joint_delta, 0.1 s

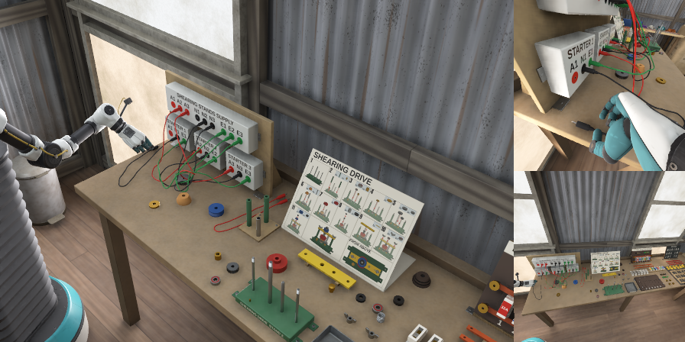R joints 29 8 62 -38 -81 123, 551 -436 27, 44 -20 -87, -40 -92 1, 10, tips 17 29 106, 17 65 108, 6 43 74, -10 40 65, -21 39 58. Torso joints 397. Base. Camera -1045 -1499 1271, 76 28 -59, 34 -94 0

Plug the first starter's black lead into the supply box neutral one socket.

R499498491496509503499t500500500i500500500m500500500r500500501l500500501 B500500500
